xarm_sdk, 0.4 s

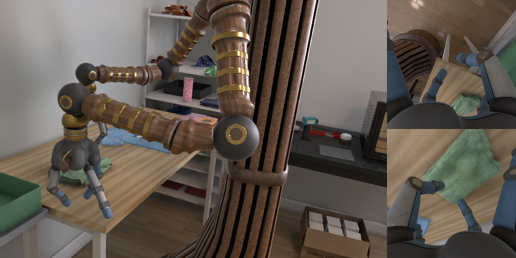R 554 -35 900, -1 1 -100, 99 -17 -1, 50, tips 0 -35 179, 145 0 159, 0 35 179, -146 0 157. L 408 402 919, 0 -1 -100, 59 81 -1, 40, tips 0 30 179, 145 0 158, 0 -30 179, -146 0 157. Base. Camera 54 1207 1427, 6 -95 -32, -99 -9 9
right.set_servo_cartesian([554.0, -35.1, 899.9, -179.5, -0.5, 80.5])
right.set_gripper_position(217)
right.move_thumb(0.0, -34.7, 179.0)
right.move_index(145.0, 0.0, 158.6)
right.move_middle(0.0, 34.8, 178.8)
right.move_ring(-145.8, 0.0, 157.5)
left.set_servo_cartesian([408.3, 402.2, 919.0, -179.7, 0.1, 143.6])
left.set_gripper_position(172)
left.move_thumb(0.0, 29.6, 178.8)
left.move_index(145.3, 0.0, 157.9)
left.move_middle(0.1, -29.6, 178.5)
left.move_ring(-146.2, 0.0, 157.5)
base.move(0.0, 0.0, 0.0)

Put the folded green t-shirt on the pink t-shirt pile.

right.set_servo_cartesian([551.3, -58.8, 894.7, -179.8, -0.2, 38.9])
right.set_gripper_position(216)
right.move_thumb(0.0, -34.2, 179.0)
right.move_index(146.5, 0.0, 157.9)
right.move_middle(0.0, 34.3, 178.7)
right.move_ring(-145.5, 0.0, 157.8)
left.set_servo_cartesian([408.5, 402.2, 919.1, -179.7, 0.1, 143.6])
left.move_thumb(0.0, 29.9, 178.8)
left.move_index(145.6, 0.0, 157.6)
left.move_ring(-145.8, 0.0, 158.1)
